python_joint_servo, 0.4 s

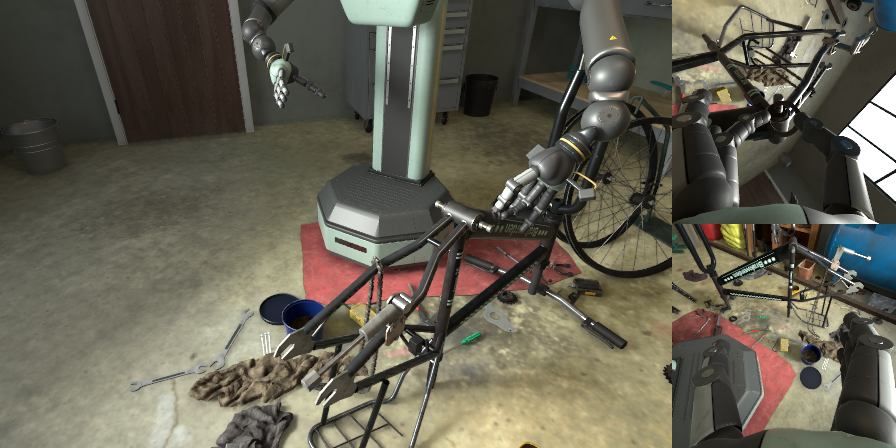R joints -24 61 -6 133 -41 5 119, 344 -121 666, 26 84 -47, 97 -22 13, 126, tips 0 -75 145, 23 74 147, 0 74 147, -23 74 147. L joints 55 74 -84 61 -30 40 -114, 559 550 584, 49 -50 -71, 72 -23 66, 27, tips 0 21 145, 23 -84 142, 0 -24 147, -23 -84 142. Torso joints 509. Camera 1340 685 1002, -70 -49 -53, -56 83 -2
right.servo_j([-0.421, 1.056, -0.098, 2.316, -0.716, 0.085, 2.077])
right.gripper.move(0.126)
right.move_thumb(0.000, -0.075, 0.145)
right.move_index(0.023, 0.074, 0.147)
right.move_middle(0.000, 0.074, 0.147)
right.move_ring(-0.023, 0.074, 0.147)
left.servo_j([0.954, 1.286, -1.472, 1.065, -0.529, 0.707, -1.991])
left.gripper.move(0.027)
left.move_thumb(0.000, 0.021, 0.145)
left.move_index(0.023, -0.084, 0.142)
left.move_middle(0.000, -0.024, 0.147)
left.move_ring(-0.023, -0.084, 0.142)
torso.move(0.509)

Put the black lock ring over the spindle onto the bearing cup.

right.servo_j([-0.423, 1.057, -0.096, 2.317, -0.715, 0.085, 2.076])
left.servo_j([0.933, 1.145, -1.532, 0.769, -0.483, 0.986, -2.064])
left.gripper.move(0.012)
left.move_thumb(0.000, 0.015, 0.143)
left.move_index(0.023, -0.087, 0.140)
left.move_middle(0.000, -0.015, 0.144)
left.move_ring(-0.023, -0.087, 0.140)
